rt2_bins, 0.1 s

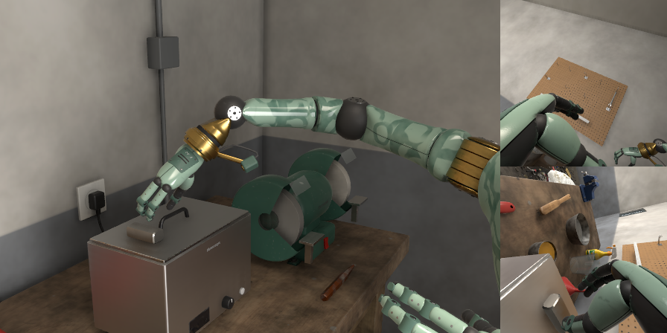R 528 -396 248, 33 -38 -86, 75 66 0, 40, tips 13 13 105, 18 65 105, 3 66 106. L 317 83 309, 9 -99 5, -90 -11 -43, 81, tips 13 10 103, 18 -89 104, 3 -89 105. Camera 589 469 572, -23 -93 -28, -97 24 0

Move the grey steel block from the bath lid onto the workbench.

0 132 125 120 128 128 128 130 128 128 128 128 128 128 128 128 128 128 128 128 128 128 128 0 128 128 128 128 128 128 128 128 128
